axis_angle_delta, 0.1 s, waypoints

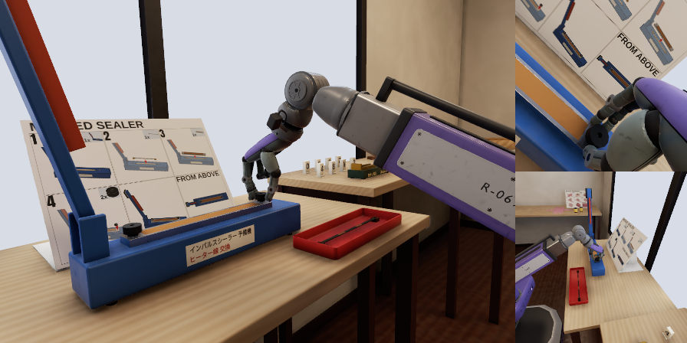R 622 124 95, -1 -1 -100, 99 16 -2, 24, tips 15 28 122, 24 67 123, 7 67 122, -8 31 75, -17 31 66. Base. Camera 111 574 236, 75 -65 -13, -66 -75 -4

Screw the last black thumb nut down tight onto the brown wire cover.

position: 0.2 0.0 0.1; rotation: 0.02 -0.01 1.00 39.6; gripper: 2.3; thumb: 0.0 0.4 -0.1; index: -0.1 -0.1 0.0; middle: 0.0 -0.1 0.0; ring: -0.1 0.1 0.3; little: -0.1 0.2 0.4
base: 0.1 0.0 0.0
